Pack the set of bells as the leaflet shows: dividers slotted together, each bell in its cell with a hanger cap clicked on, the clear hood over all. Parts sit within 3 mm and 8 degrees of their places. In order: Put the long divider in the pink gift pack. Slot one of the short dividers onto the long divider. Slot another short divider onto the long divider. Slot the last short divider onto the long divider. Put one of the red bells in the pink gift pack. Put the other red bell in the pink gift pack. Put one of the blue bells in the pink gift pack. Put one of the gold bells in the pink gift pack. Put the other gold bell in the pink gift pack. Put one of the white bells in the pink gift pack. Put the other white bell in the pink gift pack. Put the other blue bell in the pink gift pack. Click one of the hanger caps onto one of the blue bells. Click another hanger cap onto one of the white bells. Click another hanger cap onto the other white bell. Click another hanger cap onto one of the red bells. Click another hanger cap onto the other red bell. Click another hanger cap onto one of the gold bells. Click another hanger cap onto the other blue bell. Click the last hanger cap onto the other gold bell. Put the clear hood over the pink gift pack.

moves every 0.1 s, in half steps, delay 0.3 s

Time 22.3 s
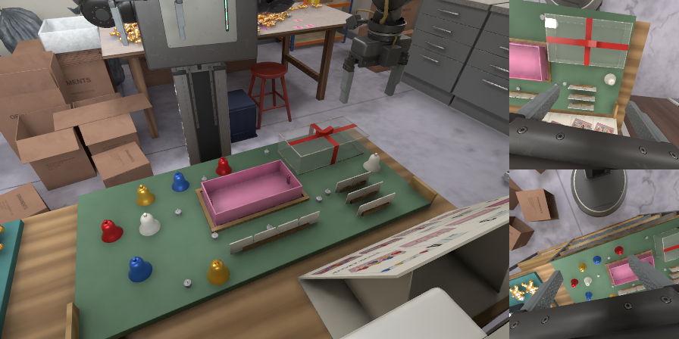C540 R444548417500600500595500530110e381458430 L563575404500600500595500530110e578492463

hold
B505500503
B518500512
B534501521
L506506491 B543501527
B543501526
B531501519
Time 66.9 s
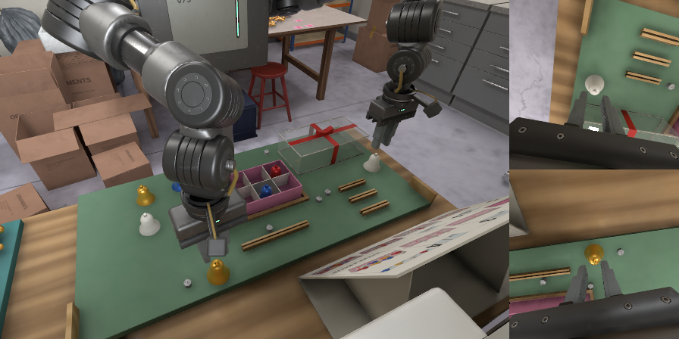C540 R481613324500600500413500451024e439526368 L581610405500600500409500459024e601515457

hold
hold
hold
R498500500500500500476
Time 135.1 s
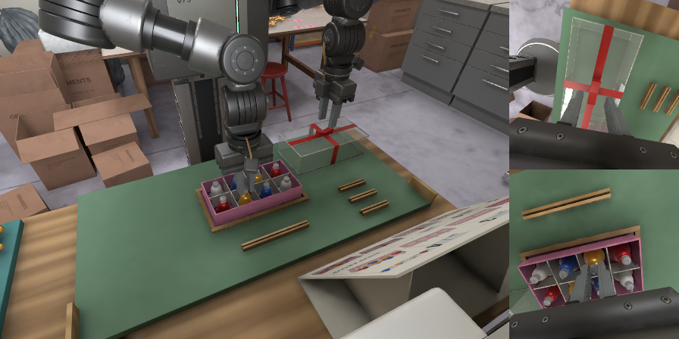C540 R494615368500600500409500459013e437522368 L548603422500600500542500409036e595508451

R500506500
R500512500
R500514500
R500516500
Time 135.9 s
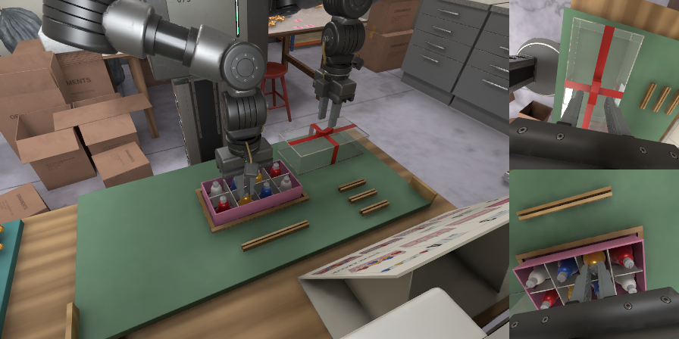C540 R494617368500600500409500459013e438523367 L548602422500600500542500409036e595508451

R500476500
hold
hold
hold
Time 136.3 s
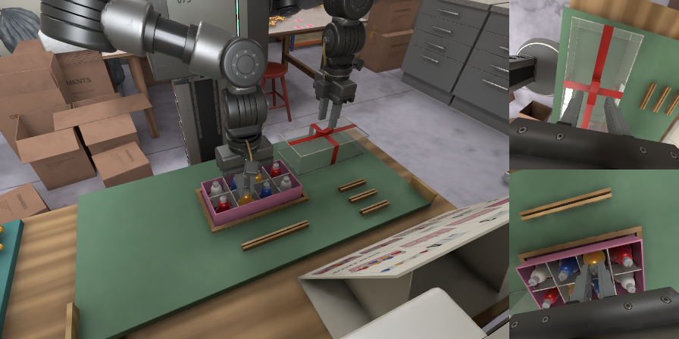C540 R494614367500600500409500459013e437521368 L548603421500600500542500409036e595508451

hold
R500508500 L500516500
R500514502 L498530500
R500516500 L498540500
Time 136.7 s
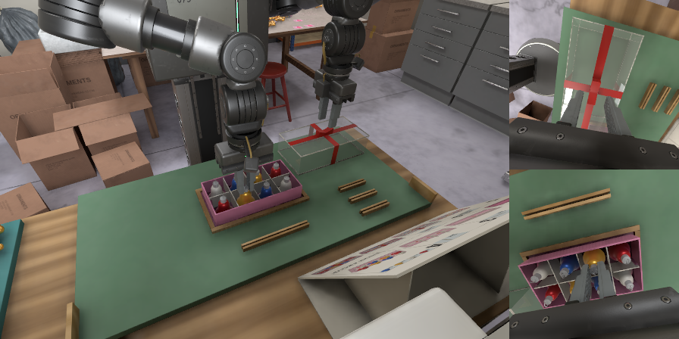C540 R494614368500600500409500459013e437521368 L548603422500600500542500409036e595508452

R500512500 L500540500
R498508500 L500530500
L500518500
L500508502
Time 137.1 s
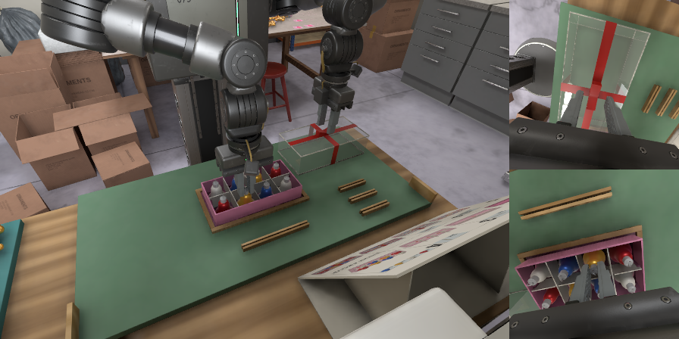C540 R494617368500600500409500459013e438523367 L548609421500600500542500409036e595513449

hold
hold
R500500500500500500513 L500500500500500500464
hold
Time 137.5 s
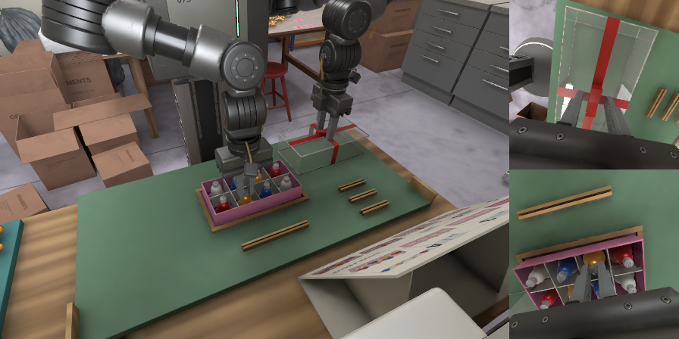C540 R493617368500600500409500459013e437523367 L548612422500600500542500409036e596515448

hold
hold
hold
hold
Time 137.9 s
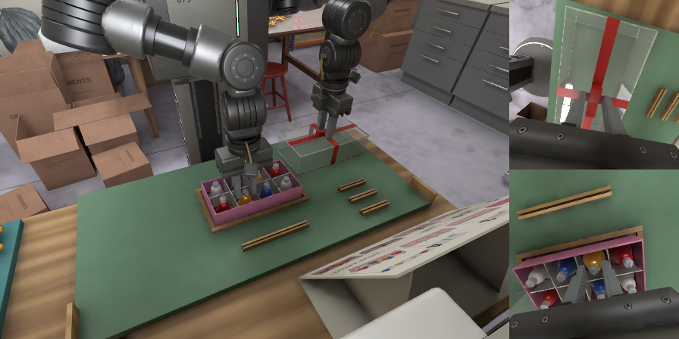C540 R493617368500600500409500459026e437523367 L548612422500600500542500409016e596515448

R500494500500500500540 L500496500
R500462500500500500540 L496466497
R494432499500500500540 L491432494
R459426491500500500540 L473412480e471430502
R419446485500500500529 L454416464
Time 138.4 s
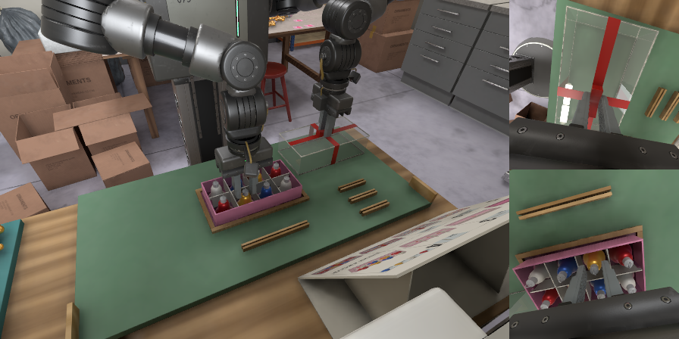C540 R493615368500600500409500459037e437521367 L548610421500600500542500409016e595514449

R391464475e396466480 L433434441
R385476472e391474483 L419458428
R387480472e392478490 L415480425
R389478475 L417488428
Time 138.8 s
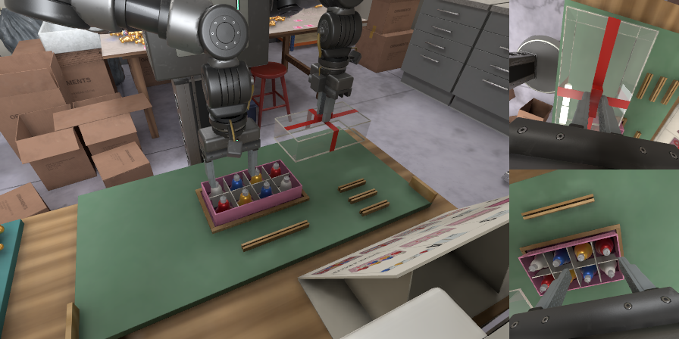C540 R481603365500600499409500459080e423513365 L540594415500600500542500409016e588502446

R388476479 L415490427
R388476479 L415490427
R392480478e403478516 L414490425498502500500
R403482478e415470523 L414492425
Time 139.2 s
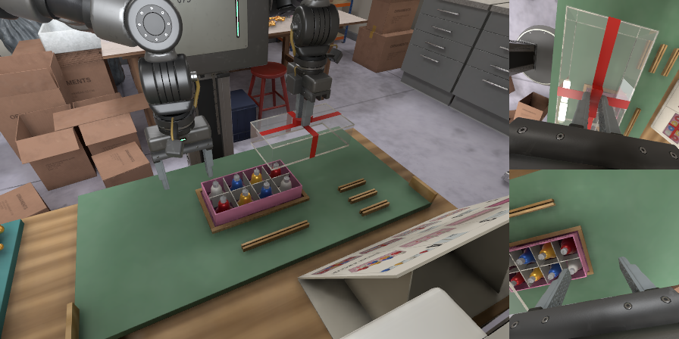C540 R459599360501600500409500459080e401509364 L524591400500600501542501409016e571500433

R422490484e434478521 L415492425
R443500488 L421496430
R469504493 L437516442
R486504497 L456540458e440528473
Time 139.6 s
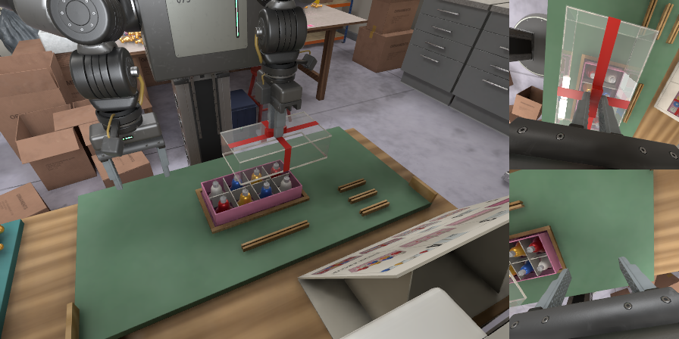C540 R440596356501600500409500459080e383505368 L507589386500600500542500409016e552500423

L478556479
L495552493
L502534502
hold
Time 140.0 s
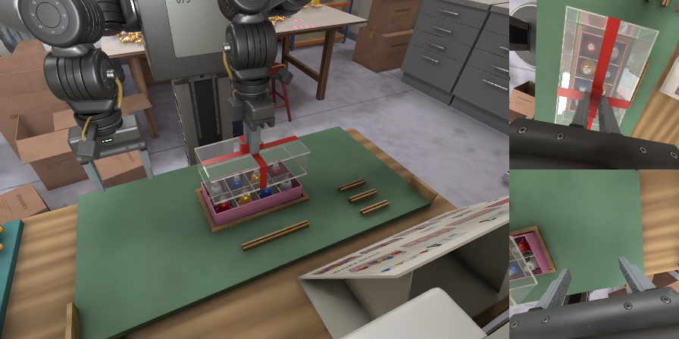C540 R435596355500600500409500459080e379506368 L497595377500600500542500409016e539505417

hold
R500500500
hold
L502500498
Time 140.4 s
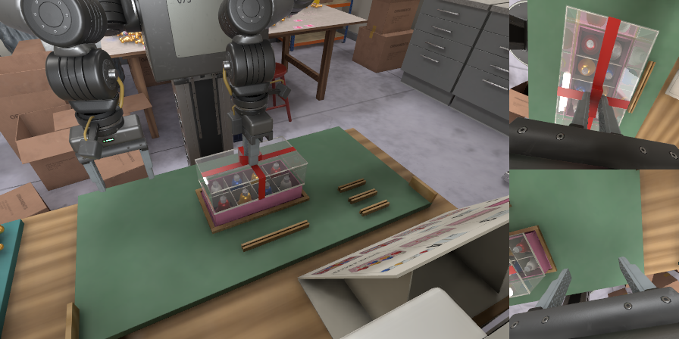C540 R435596355500600500409500459080e380506368 L497600377500600500542500409016e540508416

L502504498
L500510500
L500516500
L500518500
L500518500
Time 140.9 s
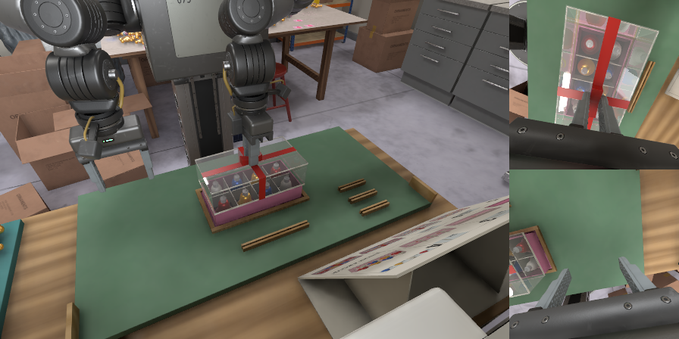C540 R436596355500600500409500459080e380506368 L497600377500600500542500409016e540509416

L500514500
hold
hold
hold
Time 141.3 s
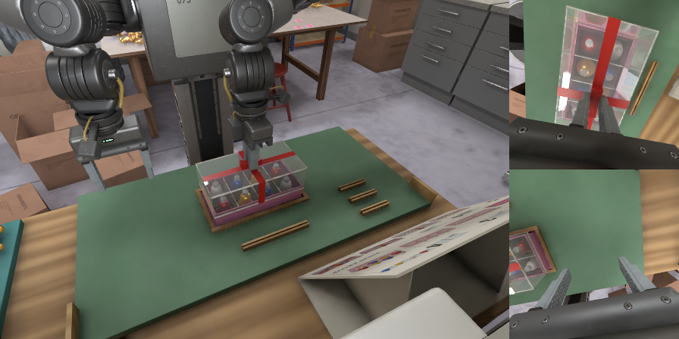C540 R436596355500600500409500459080e380506368 L497604377500600500542500409016e540511415

L500512500
L500526500
L500532500
L500526500
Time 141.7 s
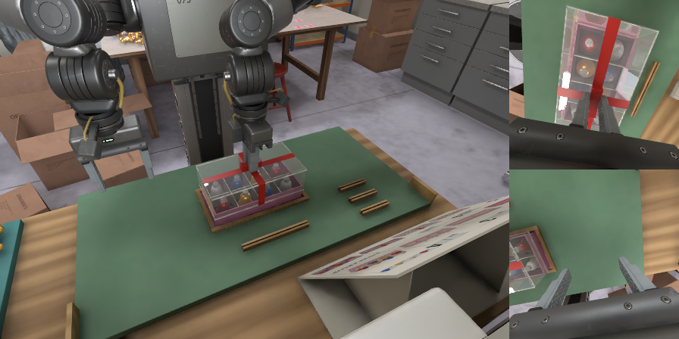C540 R436596355500600500409500459080e380506368 L497605377500600500541500409016e540512415

L500518500
L500510500500500500517
L500506500
hold
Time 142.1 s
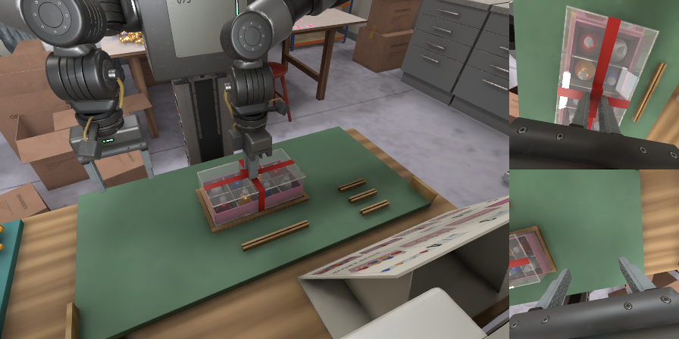C540 R436596355500600500409500459080e380506368 L497610377500600500541500409016e540516414

hold
L500496500500500500540
L500466500500500500540
L505432503500500500534
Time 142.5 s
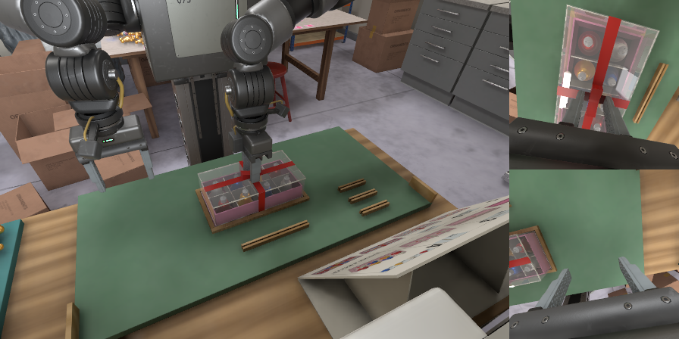C540 R436596355500600500409500459080e380506368 L497611377500600500542500409032e540516414

L529416518e531436527
L553422538e558436537
L573432550e580440547
L581438554
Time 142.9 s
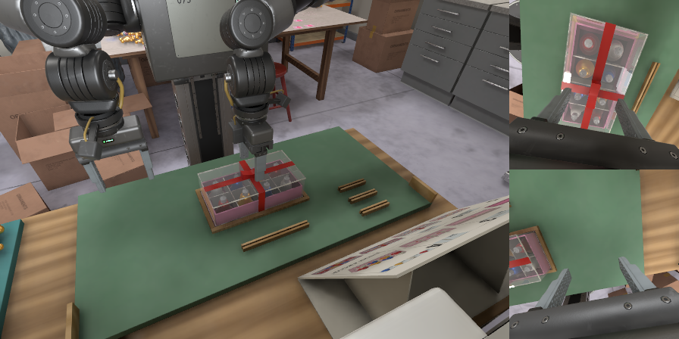C540 R435596355500600500409500459080e380506368 L498600377500600500541500409080e542509416

L577444551
L572450548
L557458540
L544468532
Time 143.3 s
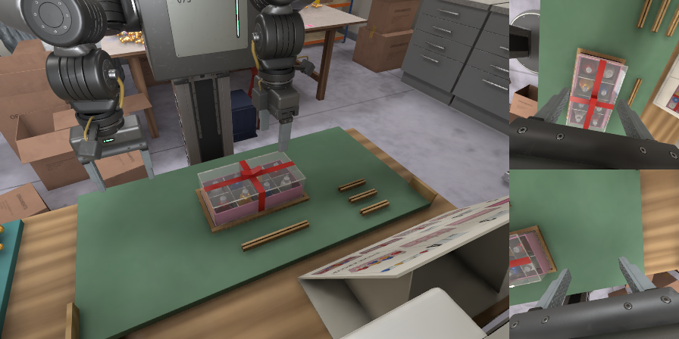C540 R436596355500600500409500459080e380505368 L513588387500600499542499409080e558499426

L527482518
hold
hold
hold
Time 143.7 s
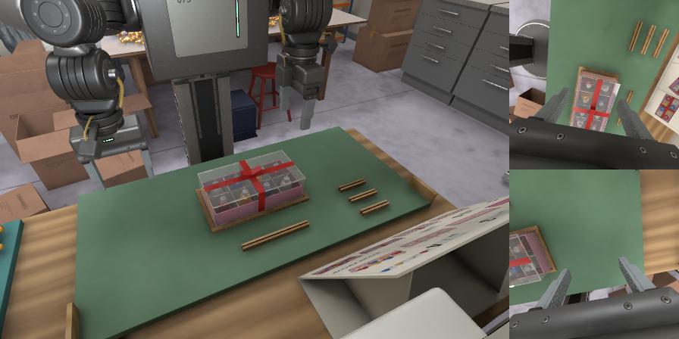C540 R436596355500600500409500459080e380505368 L522581394500600500542500409080e567494433

hold
hold
hold
hold
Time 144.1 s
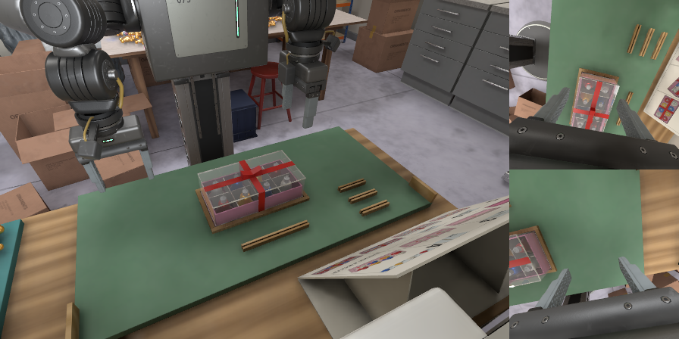C540 R435596355500600500409500459080e380505368 L522581393500600500542500409080e567494433

hold
hold
hold
hold
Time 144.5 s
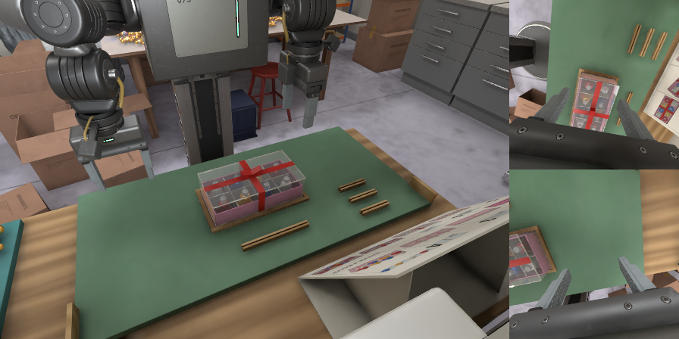C540 R436596355500600500409500459080e380505368 L522581394500600500542500409080e567494433

hold
hold
hold
hold
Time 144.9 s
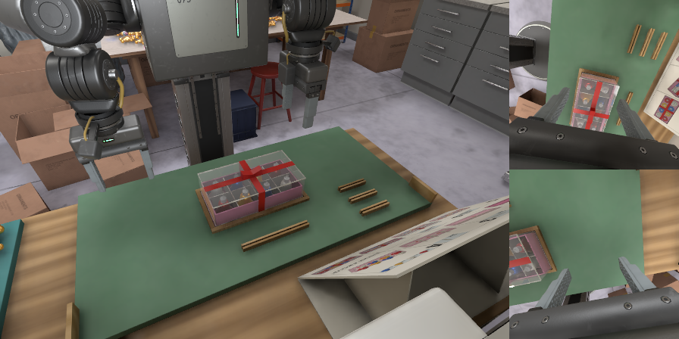C540 R436596355500600500409500459080e380505368 L522581394500600500542500409080e567494433

done
